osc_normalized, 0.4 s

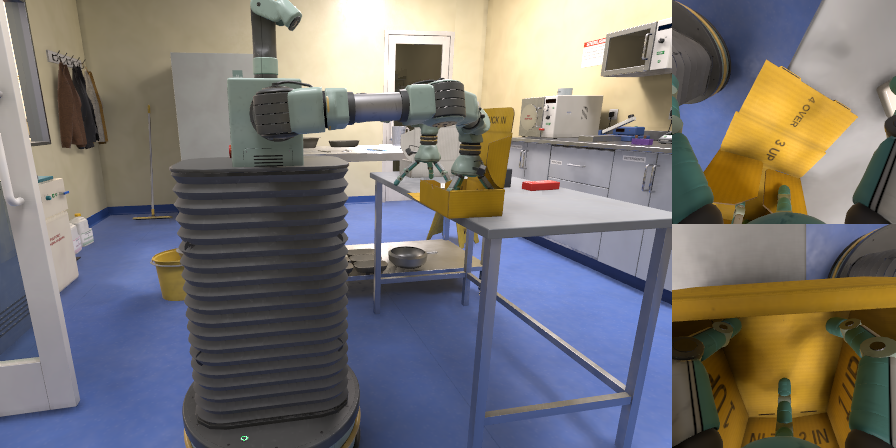R 587 -38 821, -3 0 -100, -81 58 3, 105, tips 0 -61 146, 52 30 147, -52 31 147. L 579 238 836, 0 5 -100, 53 85 4, 142, tips 0 109 127, 95 -55 129, -95 -54 129. Base. Camera 9 -1133 1071, 17 95 -25, 98 -17 -1

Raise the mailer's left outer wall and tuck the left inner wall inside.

[-0.003, 0.000, -0.062, -0.001, -0.005, -0.004, -0.48, 0.000, 0.000, 0.000, 0.000, 0.000, 0.000, 0.000, 0.000, 0.000, -0.002, 0.000, 0.002, 0.000, 0.000, 0.000, -1.00, 0.000, 0.000, 0.000, 0.000, 0.000, 0.000, 0.000, 0.000, 0.000, 0.000, 0.000, 0.000]
